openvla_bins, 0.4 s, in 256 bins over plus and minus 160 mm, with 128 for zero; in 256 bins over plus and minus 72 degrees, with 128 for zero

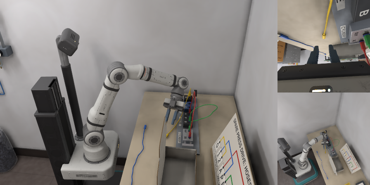R 169 159 1401, -30 94 -17, 89 21 -40, 27. Base. Camera 965, -5 -84 -54

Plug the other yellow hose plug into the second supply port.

119 167 127 127 126 127 63 128 128 128
